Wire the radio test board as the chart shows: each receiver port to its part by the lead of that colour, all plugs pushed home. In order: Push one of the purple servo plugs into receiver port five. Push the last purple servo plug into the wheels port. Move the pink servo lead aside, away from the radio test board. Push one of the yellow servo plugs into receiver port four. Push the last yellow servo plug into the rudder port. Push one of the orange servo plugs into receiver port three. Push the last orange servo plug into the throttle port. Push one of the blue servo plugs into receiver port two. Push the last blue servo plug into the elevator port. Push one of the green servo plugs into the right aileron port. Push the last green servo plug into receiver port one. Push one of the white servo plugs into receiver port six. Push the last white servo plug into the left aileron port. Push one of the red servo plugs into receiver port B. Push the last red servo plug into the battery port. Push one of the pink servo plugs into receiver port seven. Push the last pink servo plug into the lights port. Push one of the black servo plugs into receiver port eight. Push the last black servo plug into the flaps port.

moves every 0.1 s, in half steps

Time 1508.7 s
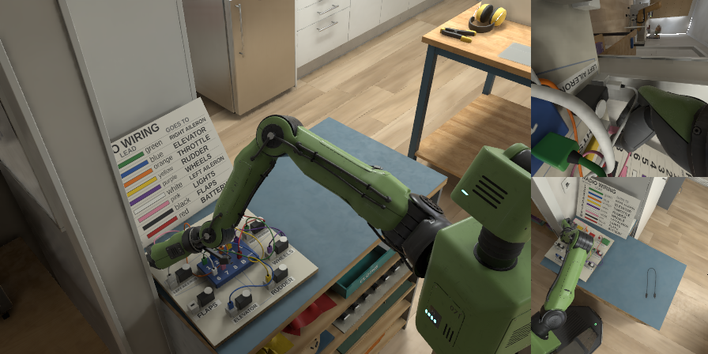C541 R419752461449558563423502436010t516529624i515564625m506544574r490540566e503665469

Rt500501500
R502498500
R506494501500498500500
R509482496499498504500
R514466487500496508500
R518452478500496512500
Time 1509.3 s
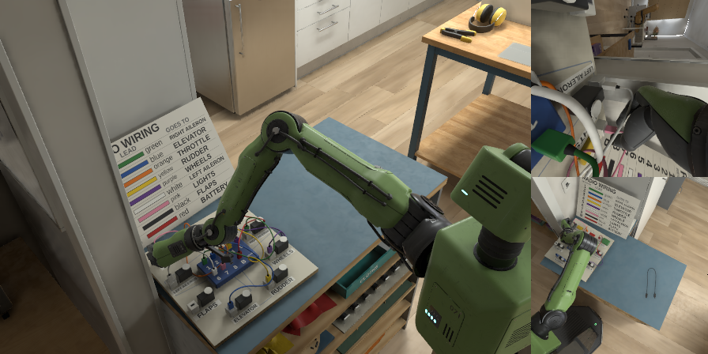C541 R420749460446557562424500435008t515530624i516564625m506544574r490540566e506665474

R521448471501496514500
R516462479
R508482490
R502496498500500502500
hold
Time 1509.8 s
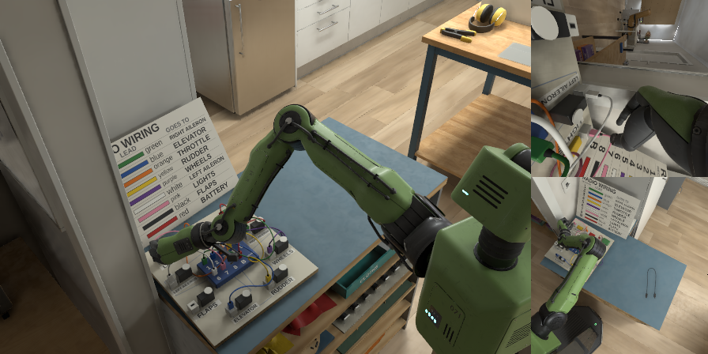C541 R423741456441553561426495433008t515530624i516564625m506544574r490540566e512667480

R500498500
R505476495501500506500
R512450488503500514500
R513448485503500514500
R509466486504502509500
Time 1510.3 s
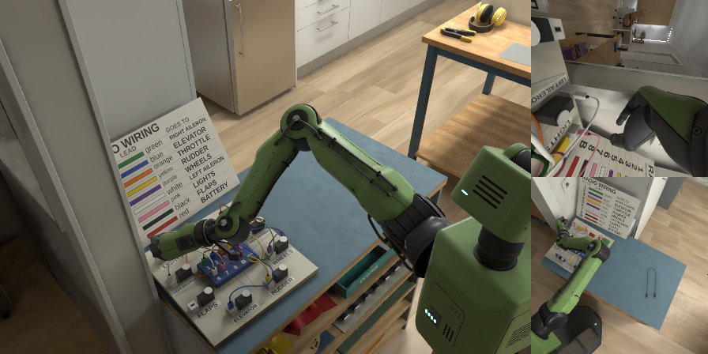C541 R425734454438548562426491433008t515531624i516564625m506544574r490540566e516671485

R508478486503500506500
R509482486501498504500
R514484489499498504500
R515482491501500506500
R515480491503504506500
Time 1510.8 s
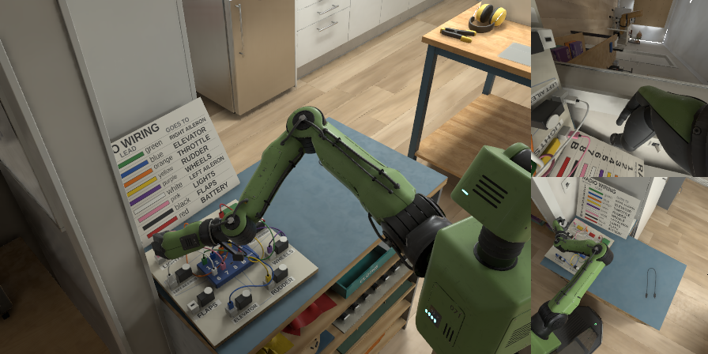C541 R428729452436545562427488433008t515530624i516564625m506544574r490540566e519675487

R514480487505506505500
R514484487503502504500
R512486488499496504500
R509492492
hold
